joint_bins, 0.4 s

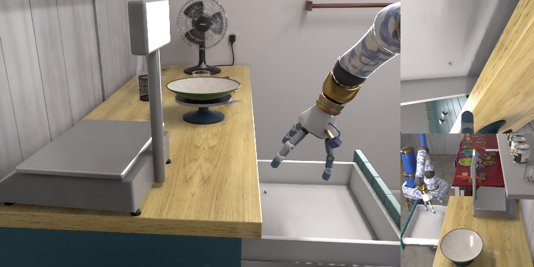R joints 60 23 -7 96 30 54 -86, 358 -426 39, 41 -2 -91, 91 6 41, 142, tips 0 -82 147, 71 41 146, -71 41 146. Torso joints 443. Camera 205 489 438, 39 -86 -34, -91 -41 -2

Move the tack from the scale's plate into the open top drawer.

131 127 134 123 110 138 83 255 128 128 128 128 128 128 128 128 128 128
